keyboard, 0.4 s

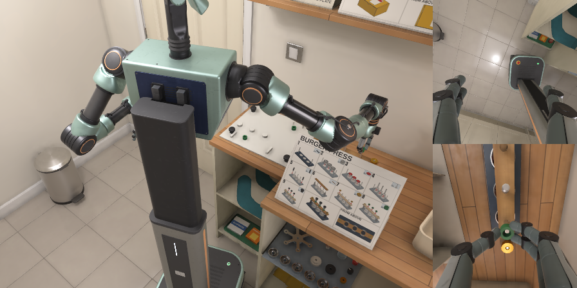R 595 1058 1147, 2 100 2, 62 -3 78, 13, tips 0 -14 145, 12 16 146, -12 16 146. L -338 1077 1257, 0 100 0, 94 0 -33, 126, tips 0 75 145, 12 -74 147, -12 -74 147. Base. Camera 1203, -2 66 75, 100 3 0

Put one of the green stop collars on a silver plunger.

R> f35 x13 thumb 0 -2 1 index 0 2 1 middle 0 3 1
